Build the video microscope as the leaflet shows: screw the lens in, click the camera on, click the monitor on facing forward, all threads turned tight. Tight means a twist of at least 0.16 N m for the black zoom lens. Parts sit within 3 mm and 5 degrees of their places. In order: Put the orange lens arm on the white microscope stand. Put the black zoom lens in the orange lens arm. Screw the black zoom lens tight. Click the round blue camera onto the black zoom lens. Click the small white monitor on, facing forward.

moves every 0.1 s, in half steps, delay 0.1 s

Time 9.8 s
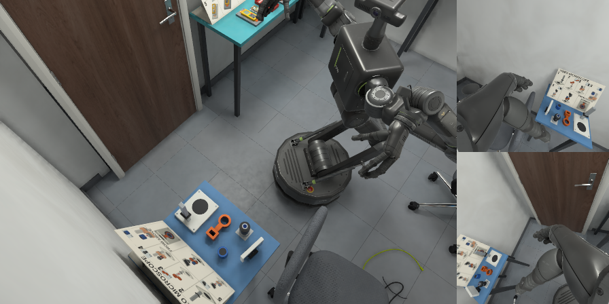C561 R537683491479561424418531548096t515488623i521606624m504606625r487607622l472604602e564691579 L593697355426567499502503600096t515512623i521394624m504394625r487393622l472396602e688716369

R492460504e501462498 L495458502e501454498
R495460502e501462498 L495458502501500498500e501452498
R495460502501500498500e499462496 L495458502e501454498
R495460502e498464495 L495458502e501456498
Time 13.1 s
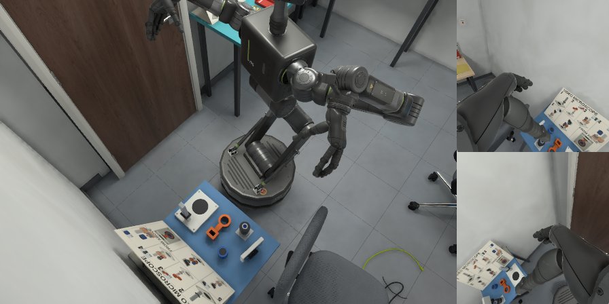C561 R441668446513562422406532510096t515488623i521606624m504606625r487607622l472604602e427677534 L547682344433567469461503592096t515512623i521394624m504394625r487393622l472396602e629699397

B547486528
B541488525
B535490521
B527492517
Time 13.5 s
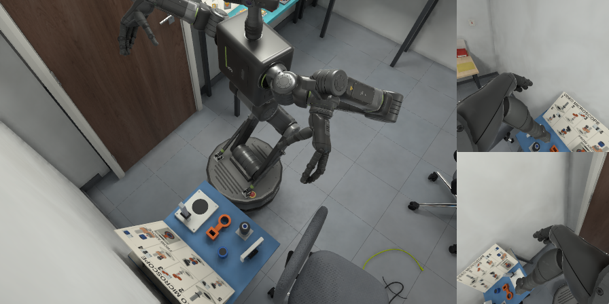C561 R424668432519562424405532502096t515488623i521606624m504606625r487607622l472604602e405677520 L539682340436568464453503588096t515512623i521394624m504394625r487393622l472396602e617699399

B520493512
B512496508
hold
hold
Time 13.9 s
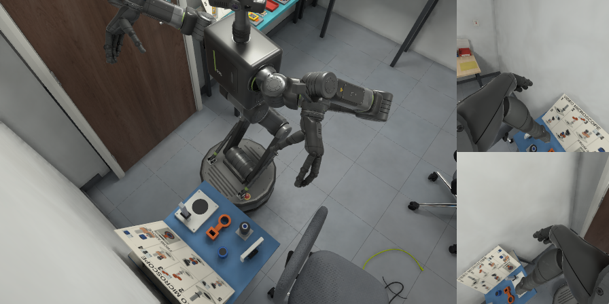C561 R418668426521562424405532499096t515488623i521606624m504606625r487607622l472604602e398677515 L536682338437568462450503587096t515512623i521394624m504394625r487393622l472396602e614699400

hold
hold
hold
hold
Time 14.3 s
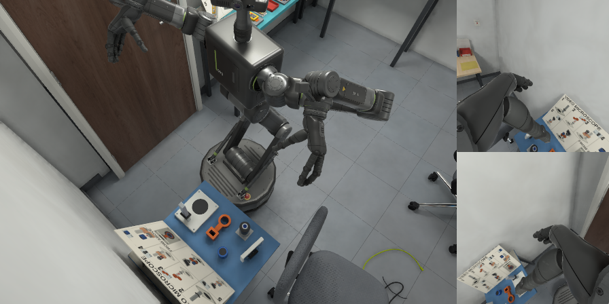C561 R420668427521562424405532499096t515488623i521606624m504606625r487607622l472604602e398677515 L538682338437567462450503587096t515512623i521394624m504394625r487393622l472396602e614699400

hold
hold
hold
hold
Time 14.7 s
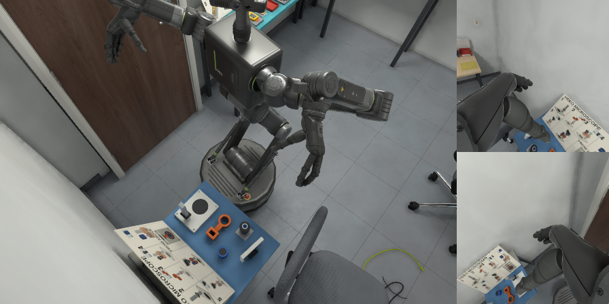C561 R419668427521562424405532499096t515488623i521606624m504606625r487607622l472604602e398677515 L537682338437567462450503587096t515512623i521394624m504394625r487393622l472396602e614699400

Lr500502500
Li501500500m501500500r500520501l501508504
Li502500500r501551487l503537506
Li502500500m502500500r502561457l507561486
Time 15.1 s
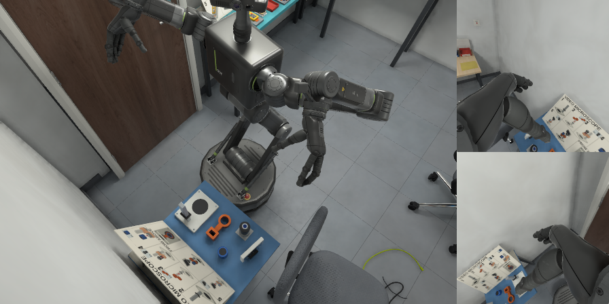C561 R420668427521562424405532499096t515488623i521606624m504606625r487607622l472604602e398677515 L537682338437567462450503587096t515512623i521394624m504394625r487400622l472398603e614699400

R496500501 Lr502540448l506552460
Lr502514464l504525456
Lr501501488l500503472
Lr500500498l500500492
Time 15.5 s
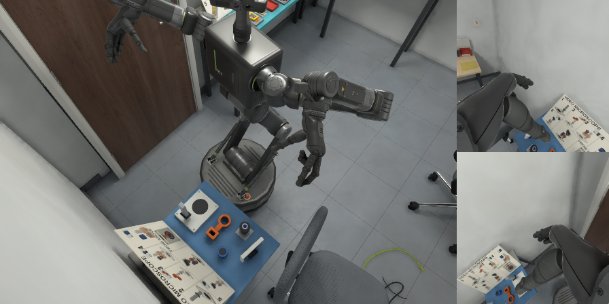C561 R420668427521562424405532499096t515488623i521606624m504606625r487607622l472604602e398677515 L537682338437567462450503587096t515512623i523394624m506394625r490460570l479462566e614699400

R496502501 L496500501t500498501i500505501m500503500r500499496l500499496
R496508499502496501500 L493506502501504498500t500495501m500505500
R498520495506490502500 L489514500502512494500t500493501i501506501m500507500
R498538487511484506500 L485526501505520491500t500493501i501505500
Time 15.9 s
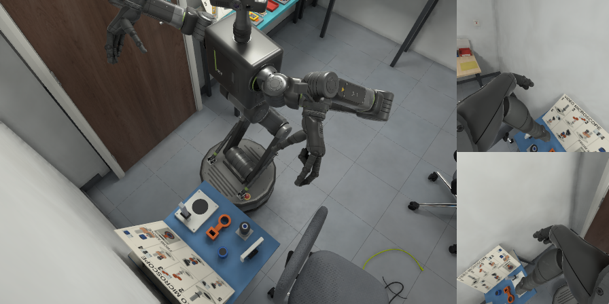C561 R420669426523563425405531498096t515488623i521606624m504606625r487607622l472604602e398678515 L537683338437568463452503588095t515508624i523399625m506398625r490459566l478461560e614700400

R498554480514476509500 L481538500506528487500t500494500i500507500m500507500
R499564478515472512500 L479546499506532483500t500495500i500504500
R499566478514470513500 L478548501506534483500t500494500i500505500m500507500
R501568479514470513500 L478550503504534482500t500495500i500505500m500505500
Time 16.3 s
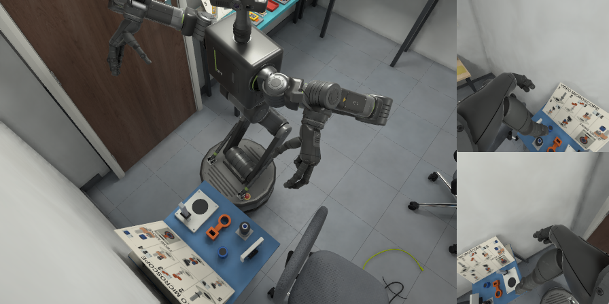C561 R421680423529570435405526486096t515488623i521606624m504606625r487607622l472604602e395683513 L534691339437575478469503595081t515501624i524406625m506405625r490459566l478461560e614703399

R501568479514470513500 L476550502502534482500t500493500i500506500m500507500
R503568478514470515500 L476550502502534482500i500505500
R503570478511470517500 L478548501501534484500t500493500i500505500m500505500
R503568478511470517500 L478548501500534483500i500505500m500505500
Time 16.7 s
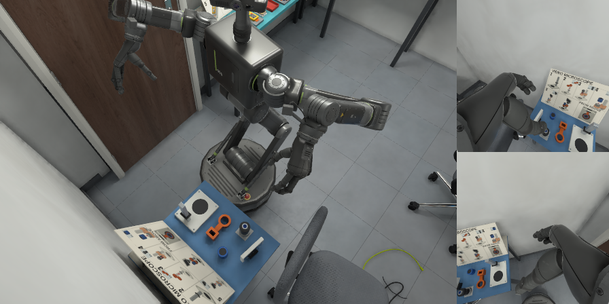C561 R422697418534581453408517464096t515488623i521606624m504606625r487607622l472604602e392692510 L530704340446584497498502600065t515493624i524414625m506413625r490459566l478461560e614708397

R503568478511470518500 L478548503498534482500t500496500i500505500m500505500
R505568479509470518500 L478550503498534482500t500496500i500505500m500505500
R505568480507470517500 L478548503497534484500t500496500i500505500m500505500
R505568480506470519500 L475550504495534483500t500496500i500505500m500505500
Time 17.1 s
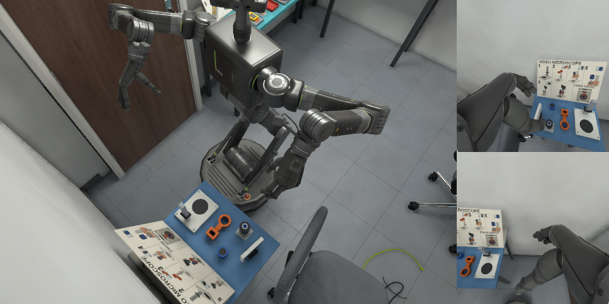C561 R423712414532589467417509445096t515488623i521606624m504606625r487607622l472604602e391699507 L526715340458590509524502597053t515488624i524420626m506419625r490459566l478461560e613709395

R505570479505470521500 L475550504493534483500t500496500i500505500m500505500
R505568479504470520500 L477550505493534483500t500496500m500504500
R505570479504470520500 L479550505493534485500t500496500
R507568481504470520500 L477548505490534486500t500491499i500505499m500504499r500500499l501500499
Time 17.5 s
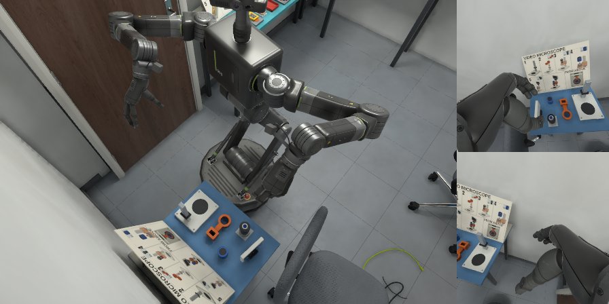C561 R425728409524594477432500427096t515488623i521606624m504606625r487607622l472604602e390706504 L522727341472595514549502587043t515483624i524425626m506425625r490459566l478461560e611709391

R508568482502470520500 L477550505490534486500t500499500i500501500m501500500r500501500l501500500
R507568481500470519500 L479550505490534486500t500501500i500499500m500499500
R507570481497470520500 L478550507488534487500e488510481
R506568483497470520500 L478548507487534489500e489506483
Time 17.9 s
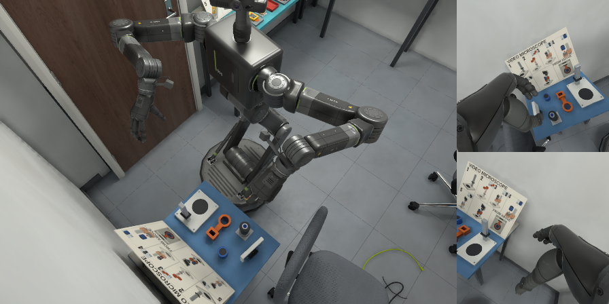C561 R426743405514598483451492413096t515488623i521606624m504606625r487607622l472604602e390713501 L518738342486598512570501571039t515480624i524426625m506426625r490460566l479461560e609710387

R508568484497470520500 L478548507487534489500e489502483
R506568483495472520500 L478550507487534489500r500499500
R506570483493472519500 L478550507484534490500
R506570483492470518500 L480552508484534492500
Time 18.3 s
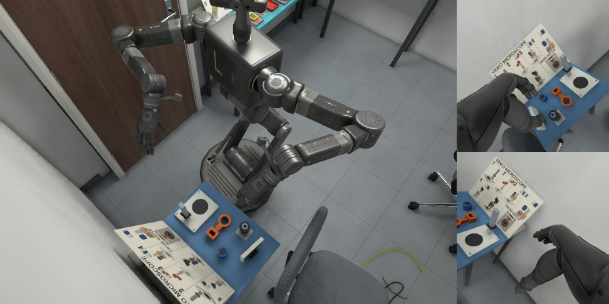C561 R427759400503598482473484405096t515488623i521606624m504606625r487607622l472604602e390721500 L514750342496600504586501551040t515481624i524426625m506425625r490460566l479461560e607711384

R508570484492470518500 L480552508486534493500
R508570484490470518500 L480550508483532494500
R508568484490470518500 L480550508482534496500
R506564487490472516500 L480550508482534496500
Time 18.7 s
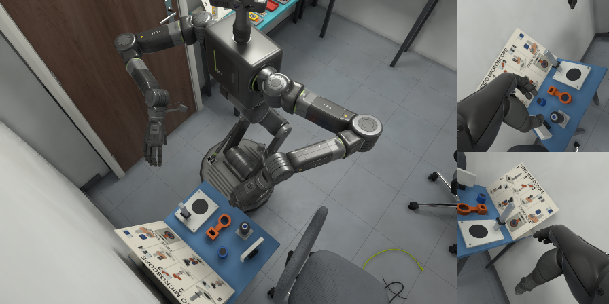C561 R429774396494597475498475403096t515488623i521606624m504606625r487607622l472604602e391730500 L510761343501600492596501527040t515481624i524426625m506425625r490460566l479461560e604711381

R504556489489476513500 L483550507484534497500
R503540492490482509500 L482550509484534499500
R501524496495490507500 L482550509483534500500
R501510498497496503500 L483550507483534500500
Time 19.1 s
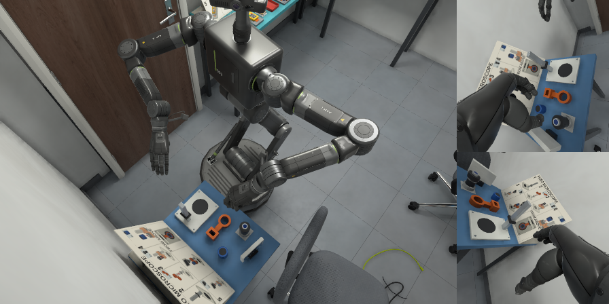C561 R430785393490594468517470406096t515488623i521606624m504606625r487607622l472604602e392735500 L506773344499598479600501501040t515481624i524426625m506425625r490460566l479461560e601711377

R500502500 L483552505483534500500
L483552507482534502500
L485550507482534504500
L485550506483534507500
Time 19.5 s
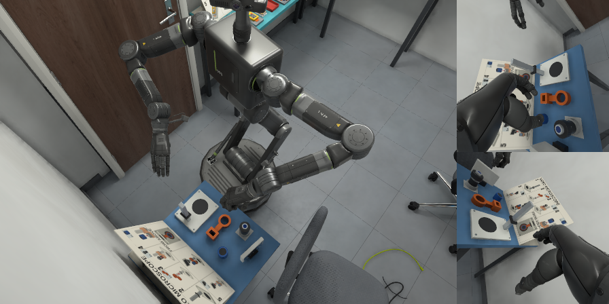C561 R430786393489594467518469407096t515488623i521606624m504606625r487607622l472604602e393736500 L502785345492594468597500475040t515481624i524426625m506425625r490460566l479461560e598713373

L483552505483534507500
L484552503483534507500
L484550503485534507500
L486548504487532508500
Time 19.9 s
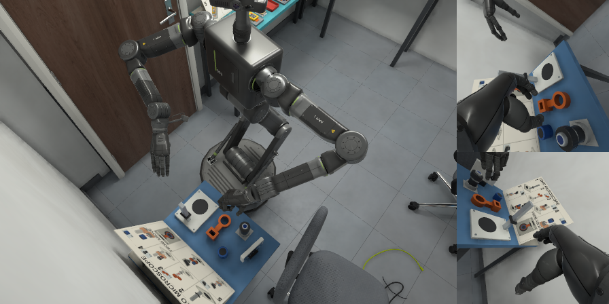C561 R430786393489594467518469407096t515488623i521606624m504606625r487607622l472604602e393736500 L498796345478589460587500451040t515481624i524426625m506425625r490460566l479461560e593716369

L487542502487530508500
L490528499489522507500
L492514497492512504500
L496506501497506501500
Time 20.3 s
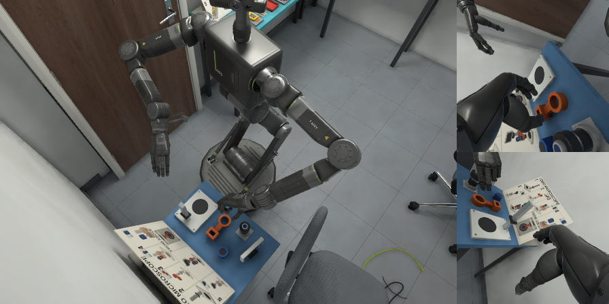C561 R430786393489594467518469407096t515488623i521606624m504606625r487607622l472604602e393736500 L495804344466584459577500436040t515481624i524426625m506425625r490460566l479461560e589719366

hold
hold
hold
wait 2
R499496504 L500494506
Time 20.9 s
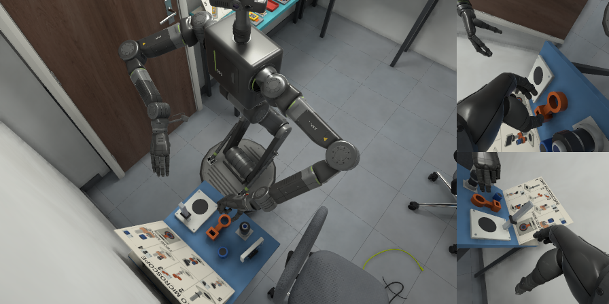C561 R430786393489594467518469407096t515488623i521606624m504606625r487607622l472604602e393736500 L495805344465584459576500435040t515481624i524426625m506425625r490460566l479461560e589719365

hold
hold
hold
L494506498
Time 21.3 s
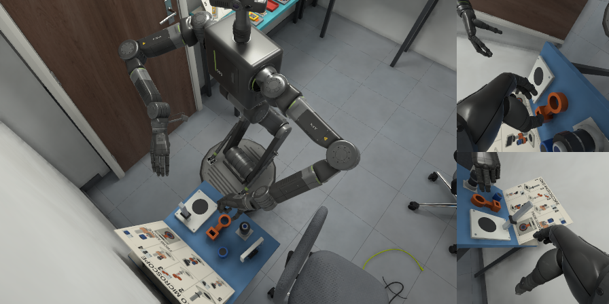C561 R430786393489594467518469407096t515488623i521606624m504606625r487607622l472604602e392736500 L495804345465584459576500435040t515481624i524426625m506425625r490460566l479461560e589719366

L487516495500502500500
L478528490
L474536489498502499500
L478532490
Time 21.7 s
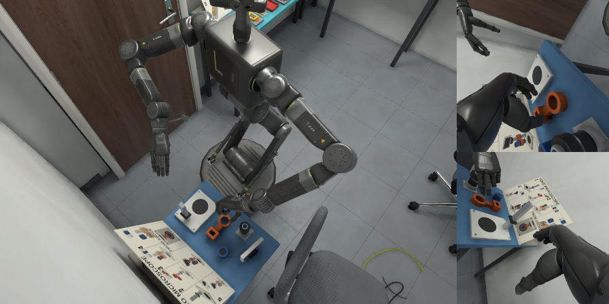C561 R430786393489594467518469407096t515488623i521606624m504606625r487607622l472604602e392736500 L492809343464584459575500434040t515481624i524426625m506425625r490460566l479461560e584722362

L485520495499502502500
L492508499
hold
hold
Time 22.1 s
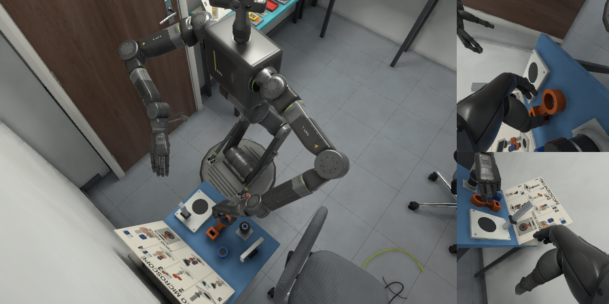C561 R430786393490594467518469407096t515488623i521606624m504606625r487607622l472604602e392736500 L489814341463584459574500433040t515481624i524426625m506425625r490460566l479461560e581724361

L498502499
L495510496
L491520490501498498500
L488526487
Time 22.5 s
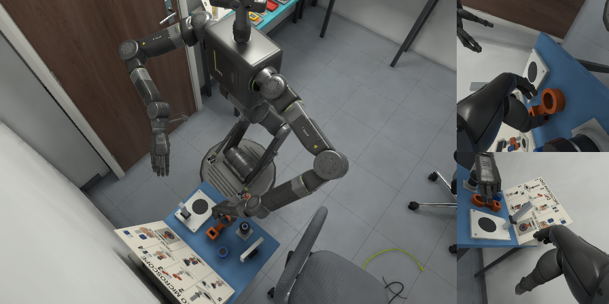C561 R430786393489594467518469407096t515488623i521606624m504606625r487607622l472604602e392736500 L488816340464584459575500433040t515481624i524426625m506425625r490460566l479461560e579726360

L488526487
L491524490t500497500i500503500m500502500
L492514493t500495500i500505500m500505500
L495508496
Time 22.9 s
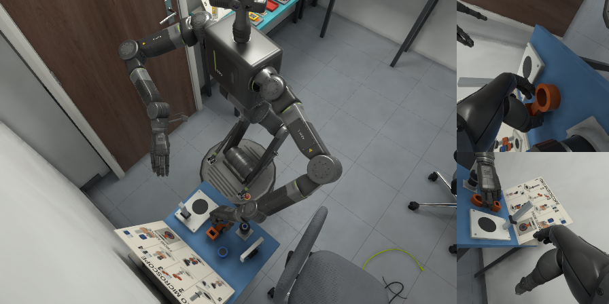C561 R430786393490594467518469407096t515488623i521606624m504606625r487607622l472604602e392736500 L486822337464584459575500434038t515479624i524427625m506426625r490460566l479461560e575730358

Lt500496500i500505500m500505500
Lt500497500i500505500m500505500
Lt500497500i500505500m500505500
Lt500496500i500505500m500505500
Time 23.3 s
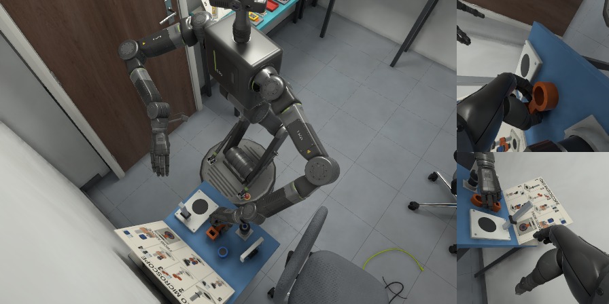C561 R430786393490594467518469407096t515488623i521606624m504606625r487607622l472604602e392736500 L485823337464584459575500434026t516475624i524434625m506433625r490460566l479461560e575731358

Lt499496500i500505500m500505500
Lt499496500i500501500m500505500
Lt499500500i500501500m501500500
Lt501493498i499504499m500502499r500500499l500500499
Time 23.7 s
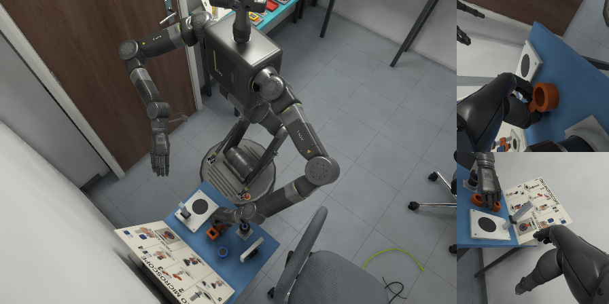C561 R430786393489594467518469407096t515488623i521606624m504606625r487607622l472604602e392736500 L485822337464584459575500434020t515472625i524437626m506437626r490460566l479461560e575731358

Lt502486496i499507498m500506497r500500497l500500497
Lt502481494i499509497m499509496
Lt502483495i499509497r500500497l500500497
L499490504t502482495i498510497m500509497r500500497
L499476504l501499498
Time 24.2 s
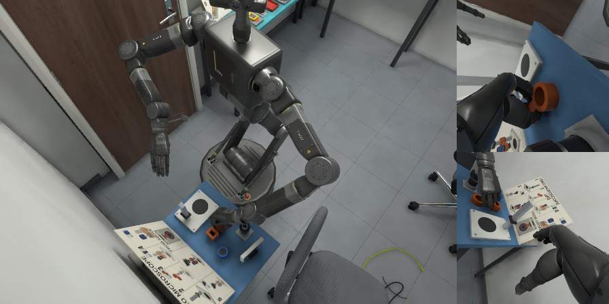C561 R430786393490594467518469407096t515488623i521606624m504606625r487607622l472604602e392736500 L485823337464584459575500434017t515470624i524438625m506438625r490460563l479460556e575731358

L499448504r500500497l501499498
L498422506l500499498
L493402508t501482494i499509497r500500497l500500498
L486394510
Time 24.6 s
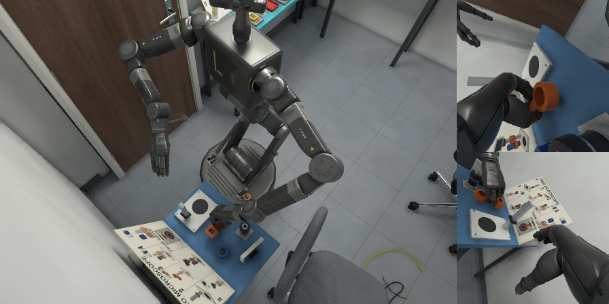C561 R430786393490594467518469407096t515488623i521606624m504606625r487607622l472604602e392736500 L485813337464584459575500434017t516470624i523439625m507438625r491460560l479459554e578726359

L478392516r499499498l500499498
L470396519
L462400525
L453408530500500500500m499509496r500499499
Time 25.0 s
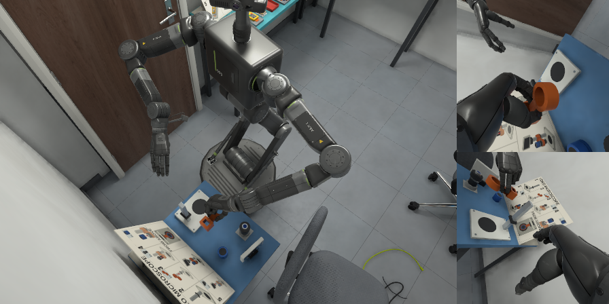C561 R430786393489594467518469407096t515488623i521606624m504606625r487607622l472604602e392736500 L480791340464584459575500434017t516470624i524439625m507438625r490459557l479459552e583720361

L443418537
L432430542
L429450545r500499499
L434472543
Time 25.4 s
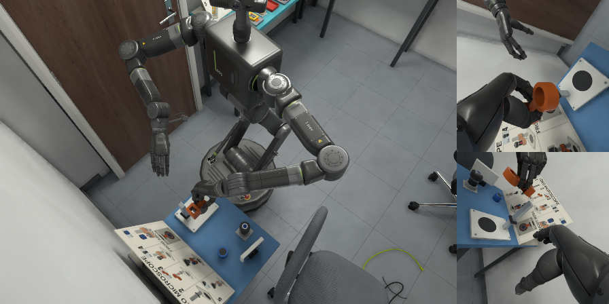C561 R430786393489594467518469407096t515488623i521606624m504606625r487607622l472604602e392736500 L466772348464584459575500434017t516470624i524439625m507438625r490458557l478458551e574719357

L453494530
L476508519
L492508510
hold
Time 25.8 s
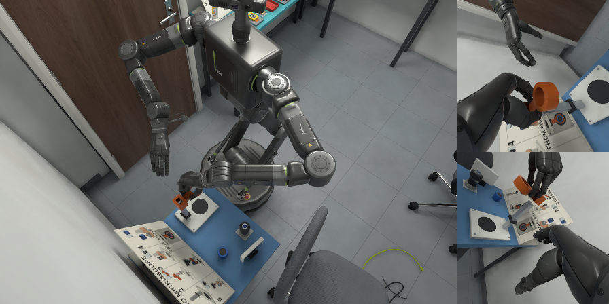C561 R429786393490594467518469407096t515488623i521606624m504606625r487607622l472604602e392736500 L458771353465584459575500434017t516470624i524439625m507438625r490458556l478458551e568720354

hold
R501498504
hold
L501500503
L501502503
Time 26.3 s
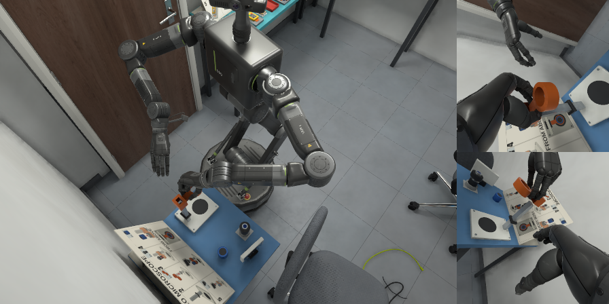C561 R430786393490594467518469407096t515488623i521606624m504606625r487607622l472604602e392736500 L458772353464584459575500434017t516470624i524439625m507438625r490458556l478458551e568720354

L501504503497498501500
L501508504
L502512505497498501500
L501512504
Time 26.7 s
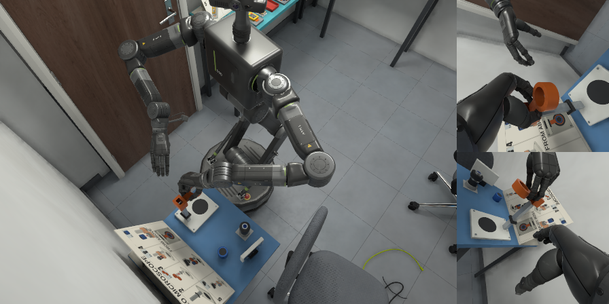C561 R430786393490594467518469407096t515488623i521606624m504606625r487607622l472604602e392736500 L458774353464583458576500435017t516470624i524439625m507438625r490458556l478458551e568721354

L501510504
L501510503
L501506503
L499502504
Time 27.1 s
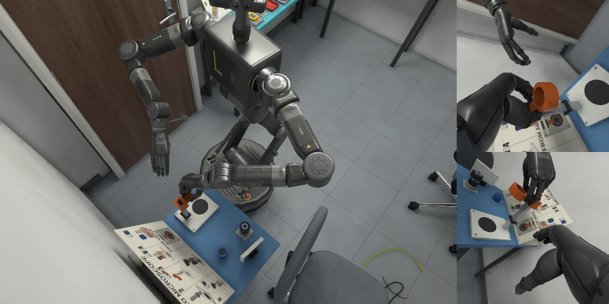C561 R430786393490594467518469407096t515488623i521606624m504606625r487607622l472604602e392736500 L458777353464583458576499435017t516470624i524439625m507438625r490458556l478458551e568722354

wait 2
L501496503
hold
L501498503
L501504504e496494499
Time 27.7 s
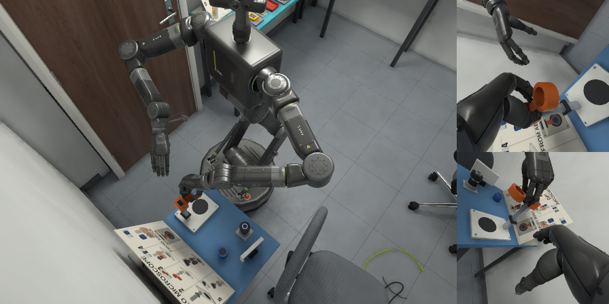C561 R430786393490594467518469407096t515488623i521606624m504606625r487607622l472604602e392736500 L458778353464583458576500435017t516470624i524439625m507438625r490458556l478458551e568722354

L501514504
L499530502
L501546503
L501552503
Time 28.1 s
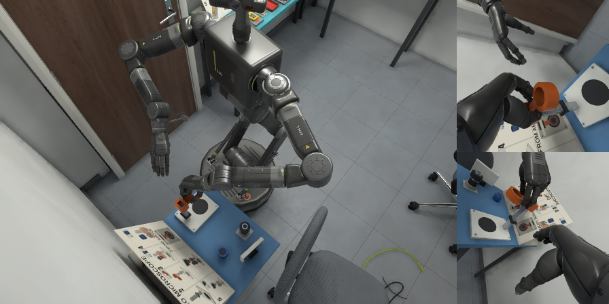C561 R430786393490594467518469407096t515488623i521606624m504606625r487607622l472604602e392736500 L458783353464583458576499435017t516470624i524439625m507438625r490458556l478458551e566723354

L501554503
L501554504
L501550504
L501536503
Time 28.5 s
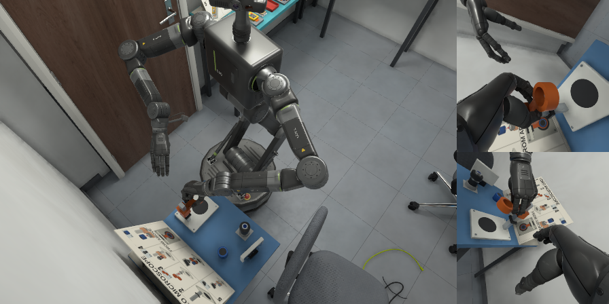C561 R430786393490594467518469407096t515488623i521606624m504606625r487607622l472604602e392736500 L458796353464583458576499435017t516470624i524439625m507438625r490458556l478458551e564727353

L501524503
L501512504
L501504504
hold
